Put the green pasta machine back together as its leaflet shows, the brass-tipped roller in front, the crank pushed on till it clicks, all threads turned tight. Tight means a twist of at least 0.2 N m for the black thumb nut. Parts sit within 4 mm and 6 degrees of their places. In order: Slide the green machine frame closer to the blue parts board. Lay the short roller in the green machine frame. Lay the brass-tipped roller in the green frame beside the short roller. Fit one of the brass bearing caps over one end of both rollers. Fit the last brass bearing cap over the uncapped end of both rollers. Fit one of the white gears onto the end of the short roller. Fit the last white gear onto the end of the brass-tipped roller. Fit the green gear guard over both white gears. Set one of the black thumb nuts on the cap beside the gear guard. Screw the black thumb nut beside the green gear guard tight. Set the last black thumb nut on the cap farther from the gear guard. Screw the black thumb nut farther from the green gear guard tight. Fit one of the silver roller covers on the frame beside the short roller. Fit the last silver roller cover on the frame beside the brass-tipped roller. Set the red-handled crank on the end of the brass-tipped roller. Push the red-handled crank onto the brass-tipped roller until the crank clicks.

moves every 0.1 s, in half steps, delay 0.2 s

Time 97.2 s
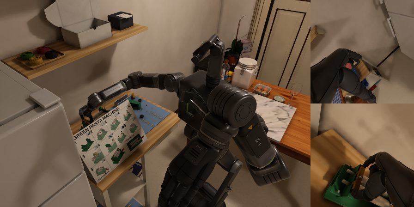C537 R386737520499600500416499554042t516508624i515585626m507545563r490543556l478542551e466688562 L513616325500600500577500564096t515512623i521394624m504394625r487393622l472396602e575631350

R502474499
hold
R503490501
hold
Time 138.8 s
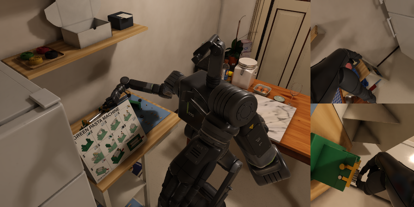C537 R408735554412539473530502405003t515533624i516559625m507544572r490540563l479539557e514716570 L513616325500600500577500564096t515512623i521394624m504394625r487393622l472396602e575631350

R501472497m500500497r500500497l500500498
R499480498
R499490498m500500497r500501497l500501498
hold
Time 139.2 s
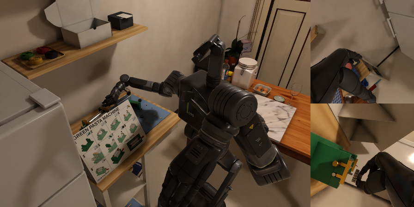C537 R408730554412539473530502405003t515534624i516560625m506544568r490540560l479540554e514714571 L513616325500600500577500564096t515512623i521394624m504394625r487393622l472396602e575631350

Rm500500497l500501498
hold
Rm500501498r499501499l500501499
R499494489497494495500
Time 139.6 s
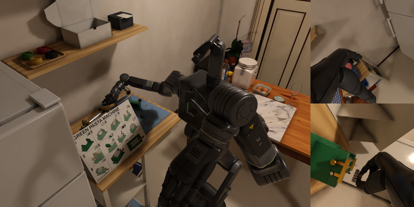C537 R408729554412539473530502405003t515534624i516560625m507544565r490541557l479541552e514714572 L513616325500600500577500564096t515512623i521394624m504394625r487393622l472396602e575631350

R494488476496486484500
R489484463493480474500r500502499
R486484458491478471500
R484484454490476469500
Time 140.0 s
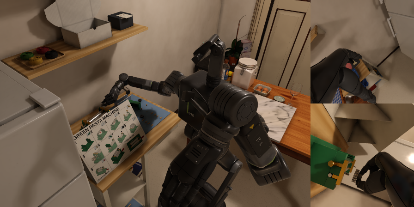C537 R407728552415542468534499406003t515534624i516560625m507545563r490542556l478542551e511712572 L513616325500600500577500564096t515512623i521394624m504394625r487393622l472396602e575631350

R484482454492474470500
R484482454492474470500e426454502
R486484453492476470500
R487486455495476471500
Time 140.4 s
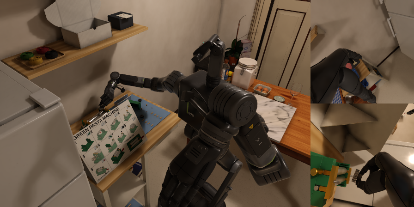C537 R405726543432556453547485413003t515534624i516560625m507545563r490543556l478542551e498705574 L513616325500600500577500564096t515512623i521394624m504394625r487393622l472396602e575631350

R487486455503474473500
R485486456512472475500
R485486456517472477500
R488488461516474480500
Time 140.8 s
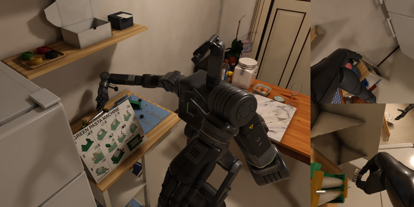C537 R403724533453566441557472423003t515534624i516560625m507545563r490543556l478542551e483697572 L513616325500600500577500564096t515512623i521394624m504394625r487393622l472396602e575631350

R491490466516476484500
R492492468517476486500
R491490466518476488500
R490490465521474488500
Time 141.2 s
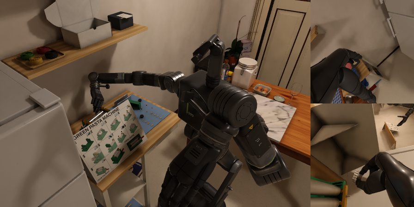C537 R401723526475578443567471431003t515534624i516560625m507545563r490543556l478542551e469687566 L513616325500600500577500564096t515512623i521394624m504394625r487393622l472396602e575631350

R491492466521474493500e444484435
R492492468518478495500e457476446
R492492473517480498500e462464457
R494494473517482498500e466458464
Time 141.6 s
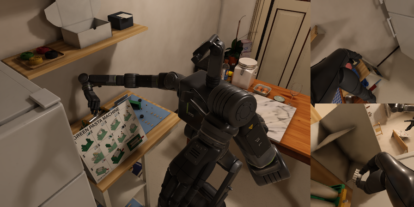C537 R399722520490586451576474440003t515534624i516560625m507545563r490543556l478542551e458685553 L513616325500600500577500564096t515512623i521394624m504394625r487393622l472396602e575631350

R494494476518482499500e468454463
R495496478518480499500e470456455
R493496474522478502500e469456448
R492498468527476503500e470460441
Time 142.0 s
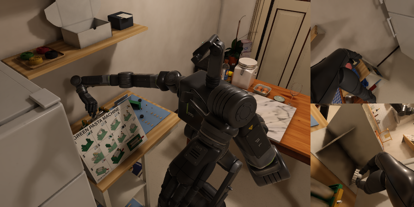C537 R398722515498592460583479448003t515534624i516560625m507545563r490543556l478542551e451677545 L513616324500600500577500564096t515512623i521394624m504394625r487393622l472396602e575631350

R492498468531474506500e474468441
R492500468532474508500e481478444
R492502473531476510500
R492504473532480512500
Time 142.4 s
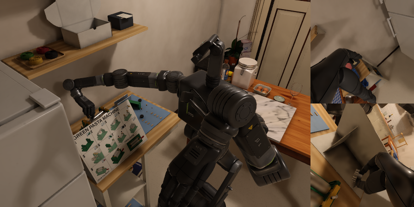C537 R395722510502597476591488459003t515534624i516560625m507545563r490543556l478542551e445669534 L513616324501600500577500564096t515512623i521394624m504394625r487393622l472396602e575631350

R493504474534482516500
R493506474534484516500
R492508477533486518500
R492510477533488518500
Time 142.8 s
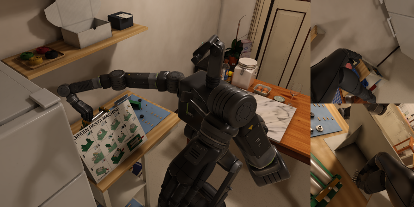C537 R393723505496600497596503472003t515534624i516560625m507545563r490543556l478542551e443667527 L513616324500600500577500564096t515512623i521394624m504394625r487393622l472396602e575631350

R491514480534492520500
R490516482532496521500
R489518488533500523500
R488518491531502524500
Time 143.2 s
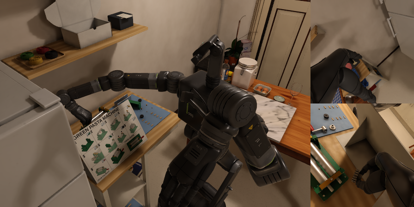C537 R390726502483597519596521483003t515534624i516560625m507545563r490543556l478542551e442666523 L513616324500600500577500564096t515512623i521394624m504394625r487393622l472396602e575631350

R487522493530506525500
R488524495528510526500
R487526501522516527500e498508483
R484528504514522529500e496506489
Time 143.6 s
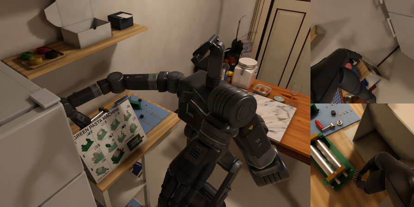C537 R387729500468586540591539488003t515534624i516560625m507545563r490543556l478542551e442667519 L513616324500600500577500564096t515512623i521394624m504394625r487393622l472396602e575631350

R482530508509524529500
R481532511508524530500
R480534513508524530500
R481536515508524532500
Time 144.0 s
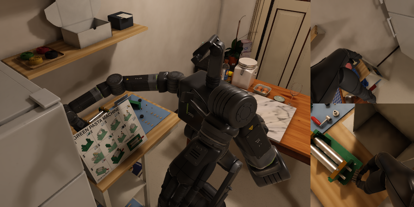C537 R383735501460573555580557482003t515534624i516560625m507545563r490543556l478542551e442668517 L513616324500600500577500564096t515512623i521394624m504394625r487393622l472396602e575631350

R480536518508524530500
R481536520509522529500
R483530519507518526500
R488524516506514519500
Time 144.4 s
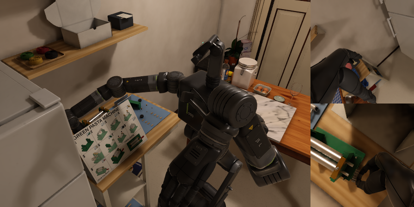C537 R378742505456561566562574474003t515534624i516560625m507545563r490543556l478542551e442672516 L513616324500600500577500564096t515512623i521394624m504394625r487393622l472396602e575631350

R492512511502508512500
hold
hold
R503496501500500500500
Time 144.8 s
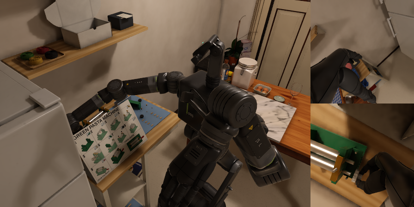C537 R375747508456552573549582471003t515534624i516560625m507545563r490543556l478542551e443675514 L513616324500600500577500564096t515512623i521394624m504394625r487393622l472396602e575631350

R503496501
R503498501
R504498503
R504500507
R503500510500502500500
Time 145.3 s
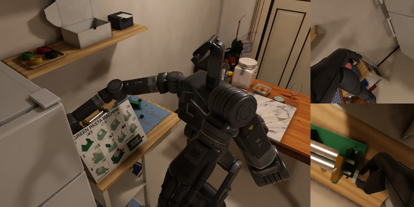C537 R375747508455552573548583471003t515534624i516560625m507545563r490543556l478542551e443675515 L513616324500600500577500564096t515512623i521394624m504394625r487393622l472396602e575631350

R503500510
hold
hold
hold
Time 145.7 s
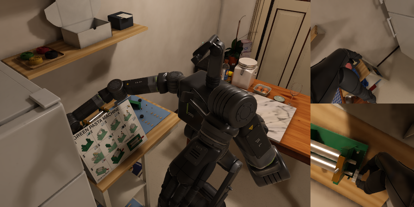C537 R375748510456552574548583471003t515534624i516560625m507545563r490543556l478542551e443676515 L513616324500600500577500564096t515512623i521394624m504394625r487393622l472396602e575631350

hold
hold
R505496502
hold
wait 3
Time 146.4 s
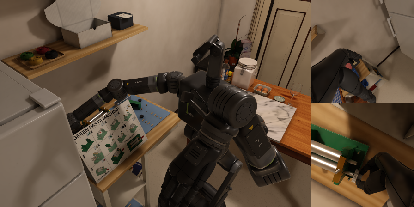C537 R375748510456552574548583471003t515534624i516560625m507545563r490543556l478542551e443675516 L513616324500600500577500564096t515512623i521394624m504394625r487393622l472396602e575631350

R503496501498500501500
hold
R505498504
R506498506
R507498508
